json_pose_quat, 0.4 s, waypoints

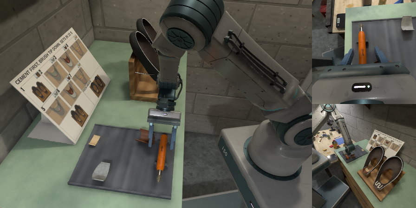R 371 -139 63, 20 63 -75, 96 -29 2, 64. Camera 500 311 665, -17 -73 -66, -98 19 4
{"arm": {"position": [0.371, -0.139, 0.063], "rotation": [0.204, -0.750, -0.560, -0.288], "gripper": 0.064}}

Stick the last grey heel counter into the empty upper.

{"arm": {"position": [0.407, -0.130, 0.086], "rotation": [0.100, -0.578, -0.762, -0.274]}}
